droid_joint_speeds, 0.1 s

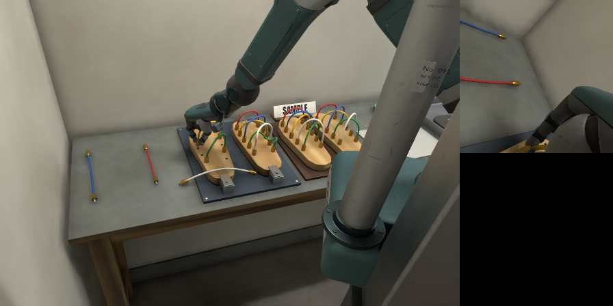R joints -66 44 109 -14 -7, 291 538 55, 10 4 -99, 32 95 7, 0, tips 14 37 124, 16 57 125, 7 45 62. Torso joints 683. Base. Camera -436 279 612, 77 18 -61, 27 -96 6

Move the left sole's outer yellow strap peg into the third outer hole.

[0.00, 0.03, -0.02, -0.01, 0.00, 1.00, 0.000, 0.000, 0.000, 0.000, 0.000, 0.000, 0.000, 0.000, 0.000, 0.000, 0.000, 0.000, 0.00]
